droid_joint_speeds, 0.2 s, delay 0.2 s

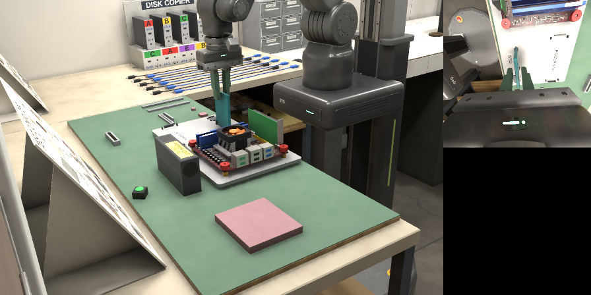R joints -8 29 114 0 37 -82, 408 -18 121, 0 0 -100, 100 -1 0, 18. Torso joints 483. Base. Camera 966 997 483, -43 -80 -41, -87 50 -6

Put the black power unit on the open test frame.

[-0.16, 0.01, -0.30, 0.00, 0.29, 0.16, 0.84, 0.000, 0.000, 0.000, 0.00]
